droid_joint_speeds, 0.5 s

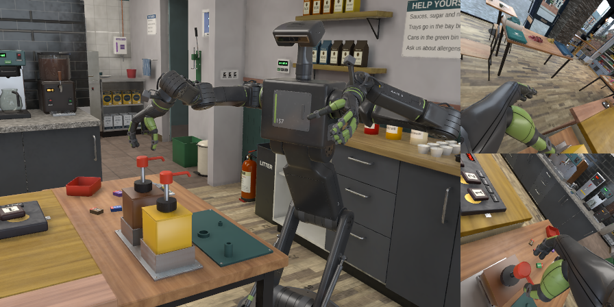R joints 92 4 -68 35 35 -113 97, 650 -198 306, 0 -1 -100, 16 -99 1, 56, tips 15 11 124, 24 82 125, 6 83 125, -10 41 65, -22 39 58. L joints 47 83 -20 138 55 -78 141, 458 312 413, 73 -51 -45, -47 -86 21, 96, tips 15 12 123, 21 -106 124, 4 -106 125, -13 -107 122, -28 -104 102. Torso joints 466. Base. Camera 1509 837 613, -76 -61 -24, -63 78 2

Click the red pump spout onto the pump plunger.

[0.33, 0.26, -0.73, 0.50, 0.91, -0.04, 0.38, 0.41, 0.000, 0.000, 0.000, 0.000, 0.000, 0.000, 0.000, 0.000, 0.000, 0.000, -0.002, 0.002, 0.000, 0.000, 0.000, -0.01, 0.01, 0.00, 0.00, 0.00, 0.02, 0.00, 0.00, 0.000, 0.000, 0.000, 0.000, 0.000, 0.000, 0.000, 0.000, 0.000, 0.000, 0.000, 0.000, 0.000, 0.000, 0.000, 0.001, 0.000, 0.000, 0.000]
